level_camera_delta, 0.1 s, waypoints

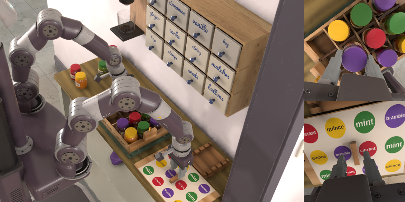R 154 1298 960, 0 100 1, 59 1 -81, 36. L -56 1233 1281, 24 97 -4, -15 0 -99, 47. Base. Camera 1357, 3 70 72, 100 -4 0

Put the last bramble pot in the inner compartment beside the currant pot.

R500500500 L500532500500500500490 B500500500
